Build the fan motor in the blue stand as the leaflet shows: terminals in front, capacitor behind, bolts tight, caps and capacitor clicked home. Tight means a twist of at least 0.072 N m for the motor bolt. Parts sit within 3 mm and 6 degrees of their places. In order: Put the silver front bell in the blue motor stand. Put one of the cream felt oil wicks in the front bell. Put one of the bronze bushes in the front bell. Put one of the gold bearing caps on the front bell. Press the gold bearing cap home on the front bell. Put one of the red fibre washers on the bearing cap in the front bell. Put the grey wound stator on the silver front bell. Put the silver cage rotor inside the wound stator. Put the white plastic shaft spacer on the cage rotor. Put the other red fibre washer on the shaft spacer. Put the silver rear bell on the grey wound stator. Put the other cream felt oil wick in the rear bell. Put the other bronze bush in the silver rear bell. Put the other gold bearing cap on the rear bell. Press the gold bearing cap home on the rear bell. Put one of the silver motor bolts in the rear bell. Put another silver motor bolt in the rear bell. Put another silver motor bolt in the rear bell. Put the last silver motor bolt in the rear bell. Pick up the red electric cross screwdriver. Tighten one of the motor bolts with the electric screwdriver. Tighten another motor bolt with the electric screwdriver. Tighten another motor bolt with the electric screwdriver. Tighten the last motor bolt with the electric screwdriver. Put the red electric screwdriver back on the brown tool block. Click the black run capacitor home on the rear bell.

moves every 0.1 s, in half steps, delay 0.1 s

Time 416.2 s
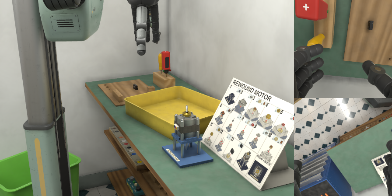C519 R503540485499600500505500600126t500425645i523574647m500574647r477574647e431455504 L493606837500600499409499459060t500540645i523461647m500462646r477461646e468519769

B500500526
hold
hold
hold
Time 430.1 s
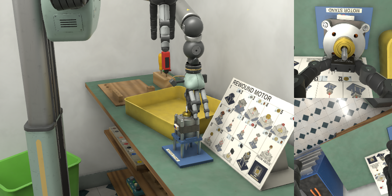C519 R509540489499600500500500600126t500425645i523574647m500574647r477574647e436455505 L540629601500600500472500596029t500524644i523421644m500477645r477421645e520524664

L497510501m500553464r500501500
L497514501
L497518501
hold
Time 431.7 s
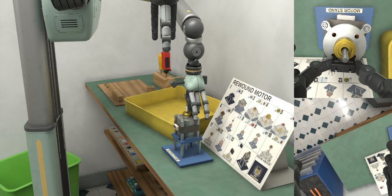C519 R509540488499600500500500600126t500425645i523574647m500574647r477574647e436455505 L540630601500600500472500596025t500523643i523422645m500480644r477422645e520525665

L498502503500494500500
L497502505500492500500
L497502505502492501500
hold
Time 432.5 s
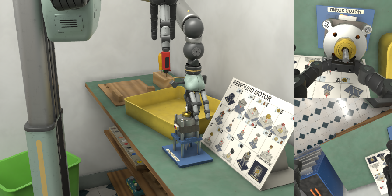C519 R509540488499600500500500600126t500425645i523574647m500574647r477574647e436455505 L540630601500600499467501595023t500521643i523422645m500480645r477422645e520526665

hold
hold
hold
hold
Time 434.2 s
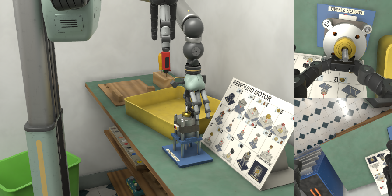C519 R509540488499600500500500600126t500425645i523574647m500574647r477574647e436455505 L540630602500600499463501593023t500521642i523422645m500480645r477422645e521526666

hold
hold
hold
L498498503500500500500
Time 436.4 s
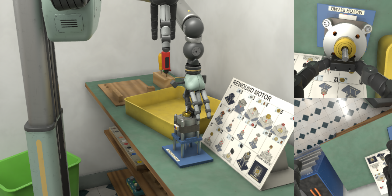C519 R509540488499600500500500600126t500425645i523574647m500574647r477574647e436455505 L540630602500600499463501593040t500530644i523411640m500471646r477412639e521526667

Lt500503501i500490492r500488491
Li500491493m500499500
Lr500492493
Li500496497
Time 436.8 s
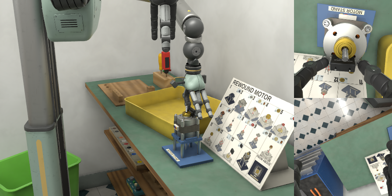C519 R509540488499600500500500600126t500425645i523574647m500574647r477574647e436455505 L540630602500600499463501593045t500533645i523400631m500470647r477404635e521526667

Li500499499
Lr500497497
hold
L496492502t500502500i500498498m500497500
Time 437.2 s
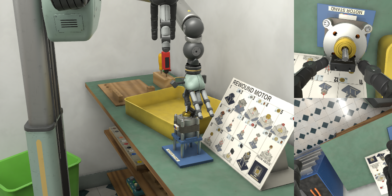C519 R509540488499600500500500600126t500425645i523574647m500574647r477574647e436455505 L540630602500600499463501593046t500533645i523399631m500469647r477399631e521526667

L496474502503500499500t500506500m500494500r500497497
L498454503t500509500m500490500
L496438502t500512500m500489500e504456500
L495432509t500512500m500488500e506440506
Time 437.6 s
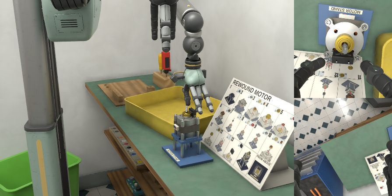C519 R509540488499600500500500600126t500425645i523574647m500574647r477574647e436455505 L540621602500600500463500593061t500540645i523400631m500461647r477399631e521520667

L493436528t500510500m500491500e508444526
L488446548r500497497e509444547
L481450575e507444567
L476456595e505452591
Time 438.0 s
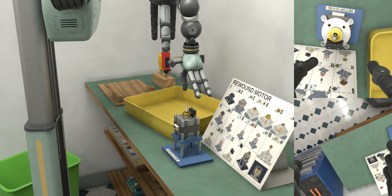C519 R509540488499600500500500600126t500425645i523574647m500574647r477574647e436455505 L538609612501600500463500593079t500549645i523399631m500452647r477399631e523507678

L475464601
L476472595
L481482575
L485492554
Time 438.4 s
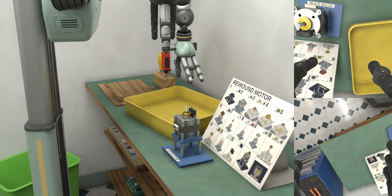C519 R509540489499600500500500600126t500425645i523574647m500574647r477574647e436455505 L533603631501600500463501593079t500550645i523399631m500452647r477399631e522502698

L491496527
L498498508
hold
hold
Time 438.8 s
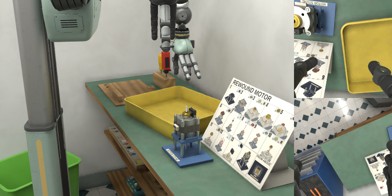C519 R509540488499600500500500600126t500425645i523574647m500574647r477574647e436455505 L533602634500600500463500593079t500550645i523399631m500452647r477399631e522502701

hold
hold
hold
hold
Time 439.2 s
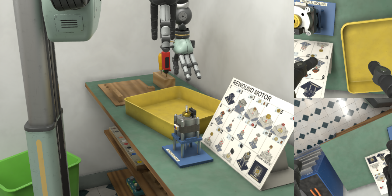C519 R509540489499600500500500600126t500425645i523574647m500574647r477574647e436455505 L533602635500600500463500593079t500550645i523399631m500452647r477399631e522502701

hold
hold
hold
hold
hold
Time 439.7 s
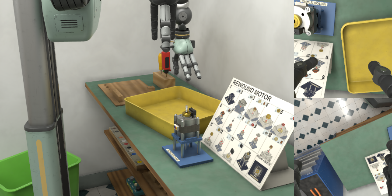C519 R509540488499600500500500600126t500425645i523574647m500574647r477574647e436455505 L533603634500600500463500593079t500550645i523399631m500452647r477399631e522502701

hold
hold
hold
hold
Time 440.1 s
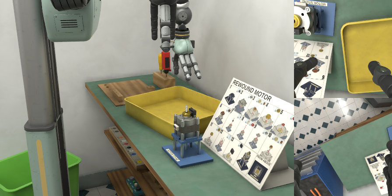C519 R509540488499600500500500600126t500425645i523574647m500574647r477574647e436455505 L533603634500600500463500593079t500550645i523399631m500452647r477399631e522502701

done
